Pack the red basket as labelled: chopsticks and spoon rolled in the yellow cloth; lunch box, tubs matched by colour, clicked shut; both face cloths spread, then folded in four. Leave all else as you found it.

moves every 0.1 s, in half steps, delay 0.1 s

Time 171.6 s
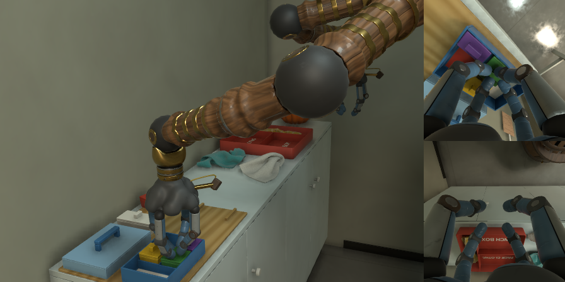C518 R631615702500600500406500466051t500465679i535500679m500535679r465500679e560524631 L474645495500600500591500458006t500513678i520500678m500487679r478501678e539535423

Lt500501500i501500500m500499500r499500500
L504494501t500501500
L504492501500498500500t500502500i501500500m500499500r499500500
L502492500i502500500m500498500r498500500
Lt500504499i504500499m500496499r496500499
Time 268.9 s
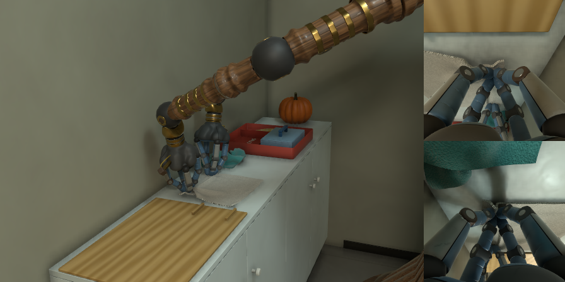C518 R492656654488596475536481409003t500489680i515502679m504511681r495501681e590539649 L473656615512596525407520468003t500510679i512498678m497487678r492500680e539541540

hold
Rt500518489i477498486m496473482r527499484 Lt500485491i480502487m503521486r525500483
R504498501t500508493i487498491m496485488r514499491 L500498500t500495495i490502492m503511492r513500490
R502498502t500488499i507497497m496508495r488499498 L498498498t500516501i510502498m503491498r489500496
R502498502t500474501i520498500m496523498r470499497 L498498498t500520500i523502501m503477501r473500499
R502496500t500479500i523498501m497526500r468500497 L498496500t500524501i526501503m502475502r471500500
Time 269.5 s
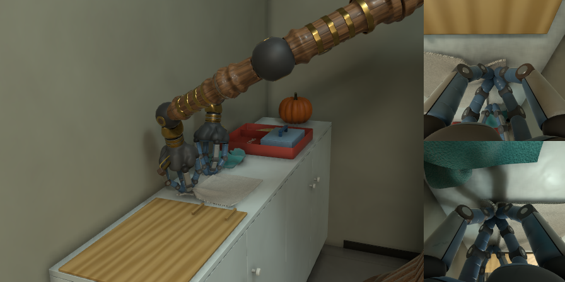C518 R491656654488596475536481409019t500479678i521500677m501517677r486500679e590540651 L472656615512596525407520468022t500521678i520500676m500480677r483500677e539541541

R502494498t500478500m499520502r476500499 L498496500t500522501i518500503r479500502
R502498500t500484500i511500501r489500500 L498498500t500518501i510500502m500493501r491500501
R502498500t500487501i507500502 L498498500t500513501i508500502
R502496502t500493501i504501501m500498499r501500500 L498500498
R502496502t500505500i493501498m500489496r510500497 L498500498t500499500i496499499m500507497r506500498
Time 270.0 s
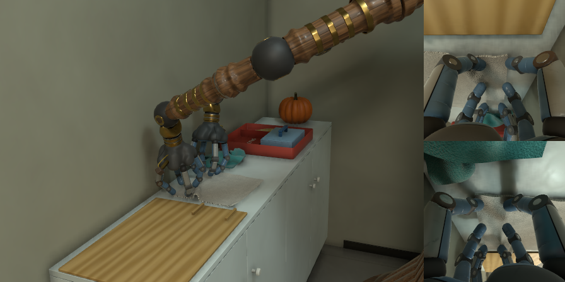C518 R489656653488596476536481409058t500459677i537499678m500537679r463500678e590541655 L470656615512596525407520468061t500543678i536499678m500463679r463500679e539541543

R502498500t500513497i484501494m500482492r518500493 L498500498t500489497i486501495m500515494r515500494
R504496497t500516495i480500492m500481491r519500491e505524570 L498498498t500483495i478501491m500521490r522500490
Rt500511496m500487494r513500494e507520570 L498496500m500516493r516500493
R514494498t500491504i514500506m500517507r484500506 L498494500t500492498
Rt500488506 L500494500t500500501i501500502m500499502r499500502
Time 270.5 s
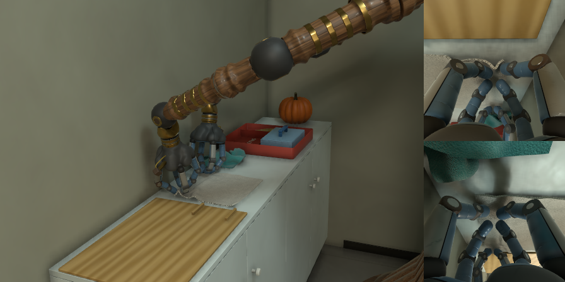C518 R488656653489596476536481409027t500473674i521500672m500520672r480500672e592544668 L469656614512596525407520468023t500526673i515500670m500484670r484500670e539541544

Rr483500507 Lt500503503i506500505m500494505r494500505
Rt500495503 Lt500504503i508500505m500492505r492500505
Rt500495503i505500502m500502501 L502496502t500509505i519500507m500482507r483500507
Rt500495502i505500502 Lt500508503i517500505m500484505r484500505
Rt500494502i506501502 Lt500506502
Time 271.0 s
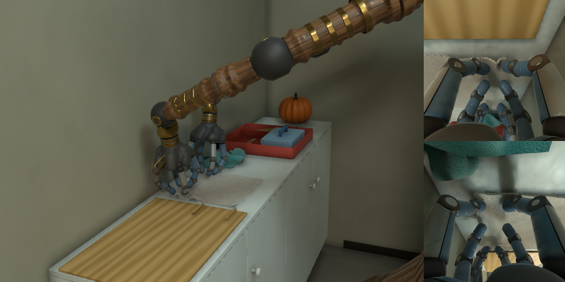C518 R488656652488596475536481409052t500466678i535499678m500537679r463500679e592544668 L468656614512596525407520468047t500534678i532500678m500468678r468500678e539541545

Lt500504501
Rt500493502i506501502 Lt500503501i504500501
Ri506501502 Lt500503501
Li504501501
R513494504t500493503i507501503 L504496499t500503501i504501501
R511488507e492486455 L504490499i504501501
R513480506e487474417 L502482498i504501501
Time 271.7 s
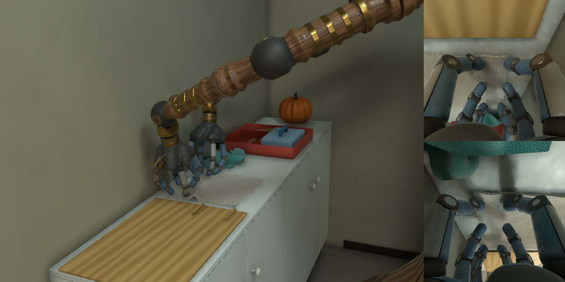C518 R487655653488596475536481409057t500461680i538500680m500537679r463500679e591542664 L468655614512596525407520468055t500538679i537500679m500463679r463500679e539541544

R518476498e489478431 L502476498
R512472502t500499500i500500499e494488469 L503474496498500500500t500499500i499500500
R509472505500502500500t500504498i496500498 L504476499
R509478507t500505498 L502478502
R506486503
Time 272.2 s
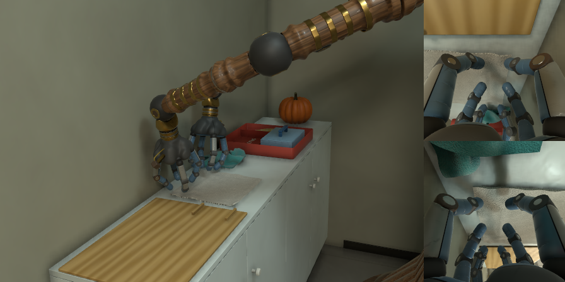C518 R489650654488596475535480408057t500461679i539500679m500537679r463500679e589536648 L468649614512596525407519468055t500538679i538501679m500463679r463500679e538537541

hold
Ri499500500
hold
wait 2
R508496501 L504494501
hold
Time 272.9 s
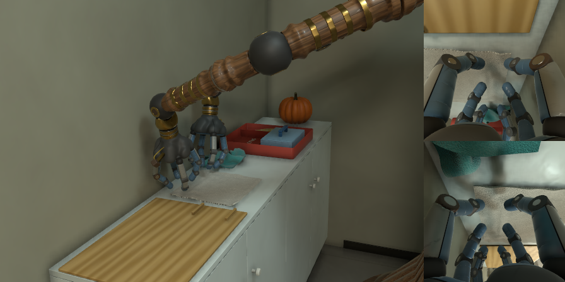C518 R488649654488596475535480408056t500462679i538500679m500537679r463500679e589536648 L468649614512596525407519468055t500538679i538501679m500463679r463500679e538537541

R508494499 L504496499
hold
hold
hold
L504496501
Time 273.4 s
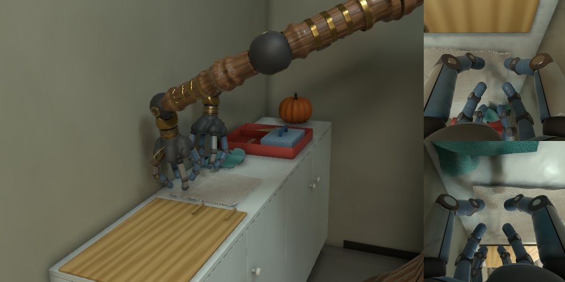C518 R489649653488596475535480408056t500462679i538500679m500537679r463500679e589535647 L468649614512596525407519468055t500538679i538501679m500463679r463500679e538537540

Re498512516 Le495502511
R506494501e497514504 Le495506505
Re496514497 L502494500e496516501
Re495516495 Le496520499
Re495518495 Le496520497
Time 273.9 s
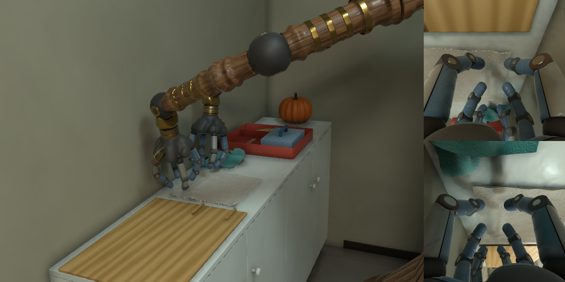C518 R489649653488596475535480408056t500462679i538500679m500537679r463500679e589537642 L468649614511596524407519468055t500538679i538501679m500463679r463500679e537538538

Re496518497 Le494520499
R504496501e494518499 Le494518499
Re496520499 L504498501e494520499
R504498501e496522501 Le496522499
Re497518506 Le496518503
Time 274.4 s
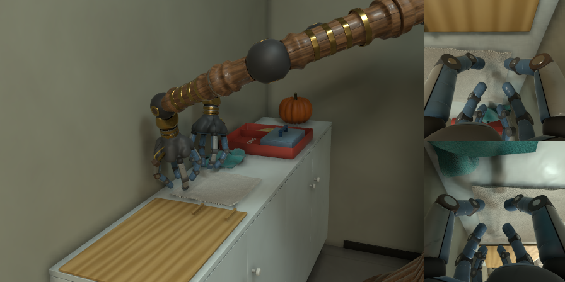C518 R489649654488596475535480408056t500462679i538500679m500537679r463500679e588540636 L468649614511596524407519468055t500538679i538501679m500463679r463500679e536542534

Re495516511 L502498502e497514508
hold
hold
hold
hold
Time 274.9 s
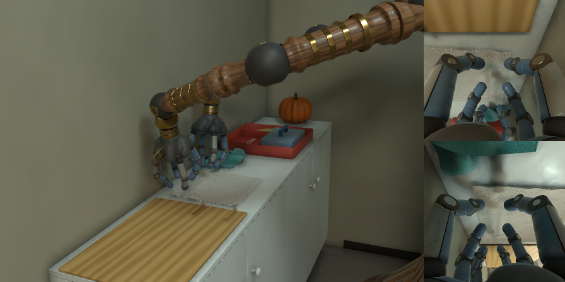C518 R489649654488596475535480408056t500462679i538500679m500537679r463500679e588541635 L468649614512596525407519468055t500538679i538501679m500463679r463500679e535543533

hold
R501504504 L503504504
R497510508 L503508510
R495514509 L504512512
R495514509 L503512510
R497514506 L503514506
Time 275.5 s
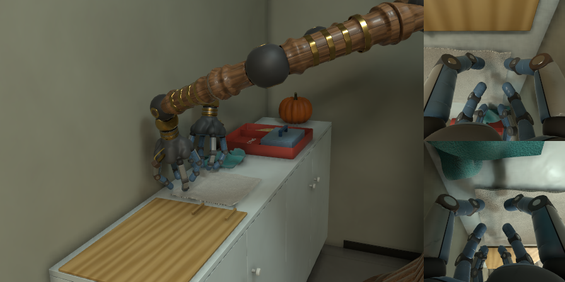C518 R487652655488596475535480408056t500462679i538500679m500537679r463500679e587544641 L468651616512596524407520468055t500538679i538501679m500463679r463500679e535545536

R500514502 L504514503
R502514502 L504514503
R504514501 L502512502
R504508501 L502506502
Li499500500
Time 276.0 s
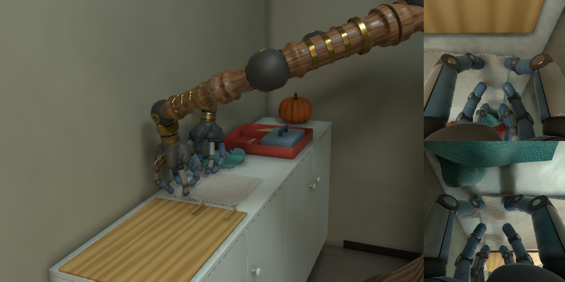C518 R487656656488596475535481408055t500463678i537501679m500537679r463500679e587546645 L468655616512596524407519468055t500537679i538500679m500463679r463500679e536547538

Ri500499500 L504502501
L504502501502500500500
Lt500500499
Ri501498501 L504500501
R506502499498498500500t500501501i498499501m500497500r503500500 L504500501500500500500t500497500i497500500m500503500r503500500
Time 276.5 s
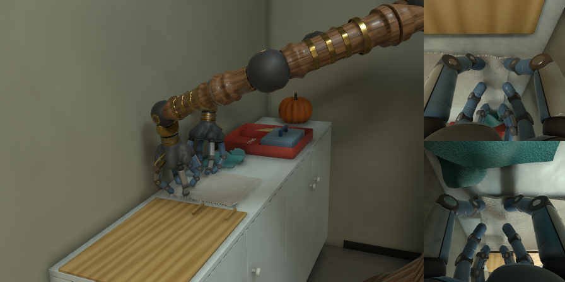C518 R486656656488596475535481408054t500464678i537501678m500537679r463500679e588546645 L468655616512596525407519468054t500537678i537500679m500463679r463500679e536548537

R508504501t500504500i496499500m500495500r505500500 L504500499i495500500m500505500r506500500
R510504501i495499500m500495500 L504500497t500496501i495500500m500505500
R512504500t500504500i495499500m500494500r505500500 L505502495t500496500i495500500m500505500r506500500
R512504500t500503501i496499501m500494500r505500500 L505500495t500496500i495500500m500505500r506500500
R510504503t500503501i496500501m500494500r505500500 L505500495t500496500i496500500m500505500r506500500
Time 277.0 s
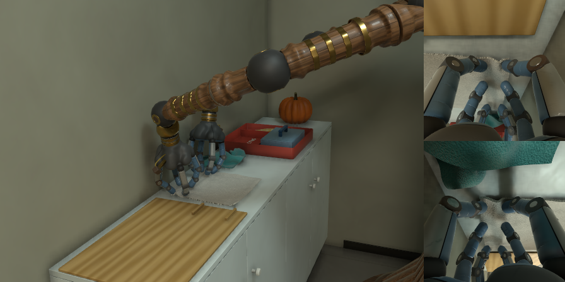C518 R487656656488596475536481409042t500470678i530500678m500531679r469500679e588546643 L469656615511596525407519468042t500531678i530500679m500469679r470500679e536548536

R510502503t500503501i496500501m500494500r505500500 L505500495t500496501i496500501m500506500r506500500
R512504502t500504501i496499500m500494500r505500500 L505500495t500496500i496500500m500506499r506500499
R512504500t500504501i495499500m500494500r505500500 L505500495t500496500i495500500m500506499r506500499
R512504500t500504501i496499501m500494500r506500500 L507500495t500495500i495500500m500505500r506500500
R510504503t500504501i496500501m500494500r506500500 L505500495i495500500m500504500r505500500
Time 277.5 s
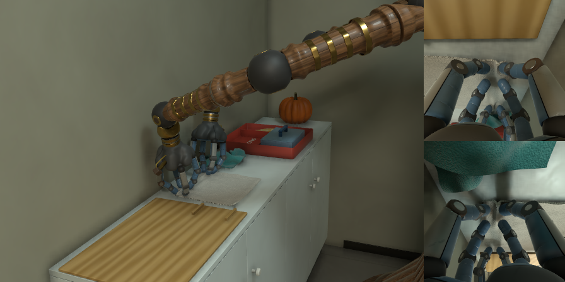C518 R489656656488596475536480409025t500478678i523500678m500522679r476500679e588546641 L469656614512596525407519468027t500524678i523500679m500477678r478500679e536548534

R510504503t500504500i496500500m500494499r506500499 L505500495t500496500i495500500m500504500r505500500
R512504502t500504500i495499500m500493499r506500499 L506500497t500496500i495500500m500505500r506500499
Rt500505500i495499500m500494499r505500500 L505500495t500496500i495501500m500505500r506500500
R510502503i496499500m500495500r505500500 L505500495t500496500i495501500m500505500r506500500
R512502502t500504500i495498500m500495500r505500500 L505500495t500496500i495501500m500505500r506500500
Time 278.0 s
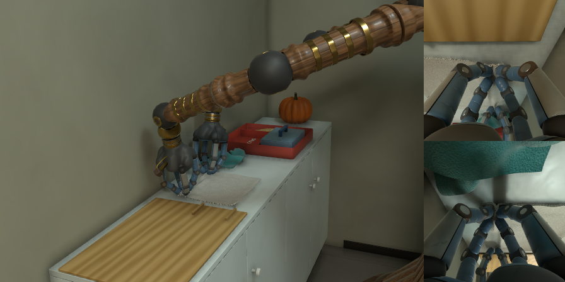C518 R490657657488596475536480409009t500485679i516502679m500513679r484500679e588545640 L470656612512596525407519468014t500517679i516499679m500484679r486500680e537548533

R512504500t500505500i495498500m500495500r506500500 L505500495t500495500i495501500m500505500r507500499
Rt500505500i494498500m500494500r506500500 Lt500495500i494501500m500506500r508500500
Rt500501499i499497499m500492501r507500499 Lt500494499i495501499m500506499r509500500
R506506501i499497498m500490499r510500500 Lt500498499i498502498m500508500r510500499
Rr510501499 Li498502498m499510500
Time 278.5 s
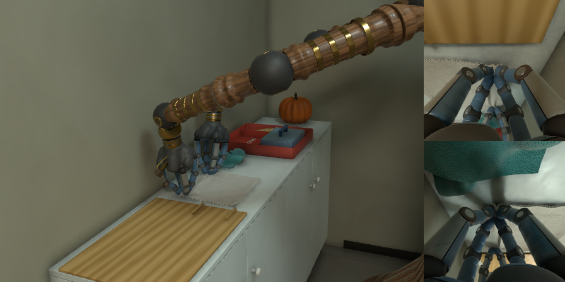C518 R491656657488596475536480409004t500486680i515502680m500510683r488499681e588545639 L470656612511596525407519468008t500514681i514498681m501487681r491500683e537548532

Rt500505497i493498497m500491495r511501496 Lm499511498
Rt500511495i485498493m499483490r516502488 Lt500491496i487502494m499515490r512500494
Rt500516491i477498487m499474484r523502482 Lt500486492i479502488m498523483r521499488
Rt500518490i475497485m499472482r526502480 Lt500481489i473502483m498528478r528499482
Rt500517490r526502482 Lr527499483
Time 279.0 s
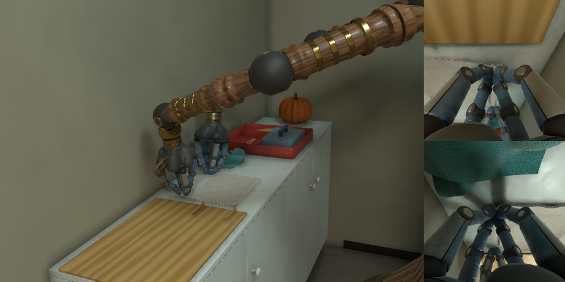C518 R491657657488596475536480409001t500487679i514503679m501508682r491498681e588545639 L470656612512596525407519468005t500514680i514498681m502489682r495501682e537548532

R506500501 L504498499i473502483m498528481r527499483
R508492499 L506490499e499496504
R508484499 L506482497e496488501
R508478499 L506478497
R510476499 L508474499
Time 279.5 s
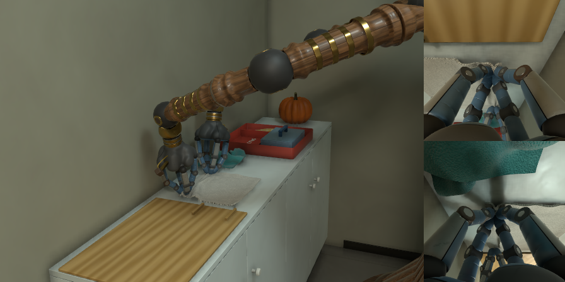C518 R492655657488596475536480409000t500487679i514503679m501507682r491498681e588543636 L471654611511596525407519468004t500513679i514498680m502489681r495501681e537546530

R510476499 L508476501
R506480499 L506480499
hold
hold
hold
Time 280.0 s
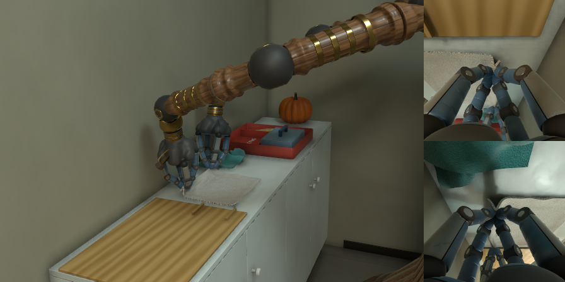C518 R493651656488596475536480409000t500487679i514503679m501507682r491498681e588541633 L472650611512596525407519468004t500513679i514498680m502489681r495501681e536544528

R504498501
L504496501
R508490499 L506490499
R510482497 L510482497
R513472492 L513474494
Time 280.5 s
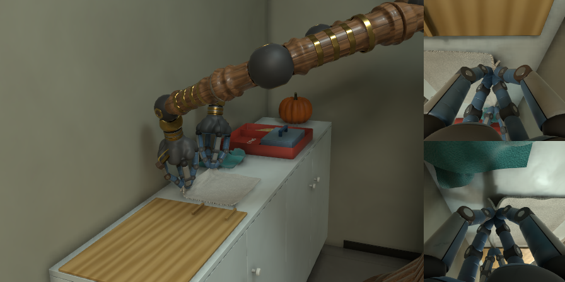C518 R494649656488596474536480409000t500487679i514503679m501507682r491498681e589539631 L472649611512596525407519468004t500513679i514498680m502489681r495501681e537543527

R517466492 L517468492
R523462491 L523464489e501480480
R529464488 L528464486e503478475
R532466486 L532466486e506480471
R534470485 L534470485e508486471
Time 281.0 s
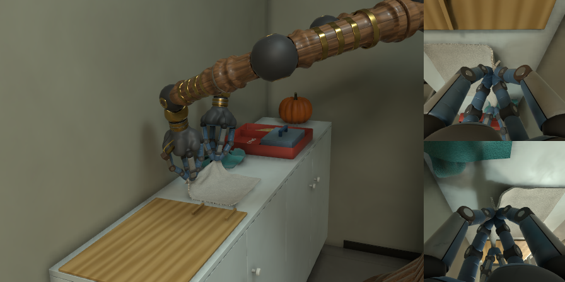C518 R499640653488596474536480409000t500487679i514503679m501507682r491498681e591531620 L478640607511596525407519468004t500513679i514498680m502489681r495501681e538536518

R536476483 L536474483e510488468
R538480481 L540480483e510492470
R542488480 L542488480e512492468
R542494480 L542494480
R544502480 L544502480
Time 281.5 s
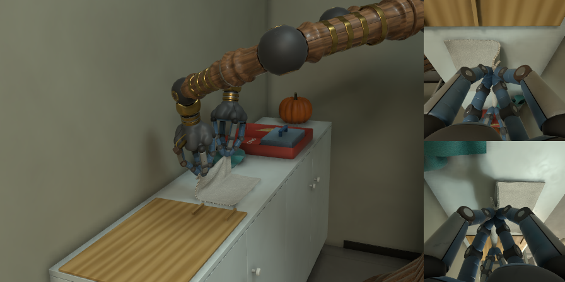C518 R510636647488596474536480409000t500487679i514503679m501507682r491498681e596527609 L488636602511596525407519468004t500513679i514498680m502489681r495501681e541532507

R542508482 L542508480
R540516483 L540516483
R538522483 L538520483e512510482
R536526485 L536526485e510512487
R533530488 L530528486e511516489
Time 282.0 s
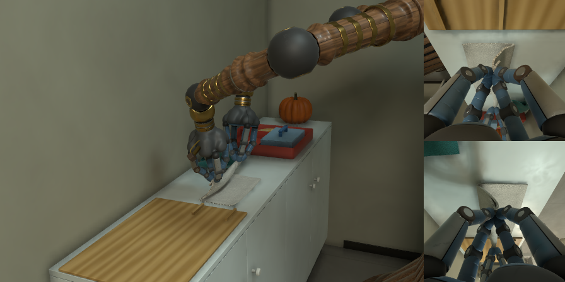C518 R520641642488596474536480409000t500487679i514503679m501507682r491498681e601527601 L498641597511596525407519468004t500513679i514498680m502489681r495501681e546533500

R527530488 L525530489e509522493
R521524489 L521524491e507520495
R515518494 L517520494e504512497
R512514498 L512514496e502510500
R508508499 L508506499
